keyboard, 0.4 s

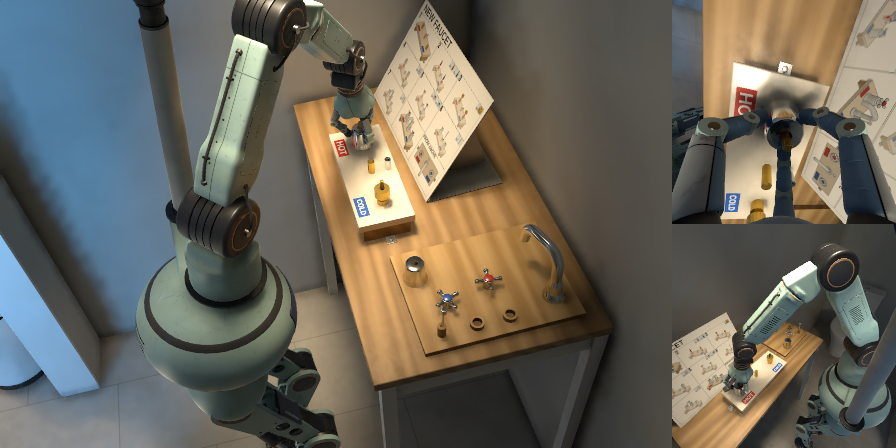R -49 1223 1366, 8 99 14, 100 -7 -6, 41, tips 0 -29 146, 24 14 147, -25 15 147. Base. Camera 1323, -7 75 66, 100 9 0

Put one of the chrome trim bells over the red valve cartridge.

> r34 s2 z17 thumb 0 -8 0 index 8 5 0 middle -6 4 0
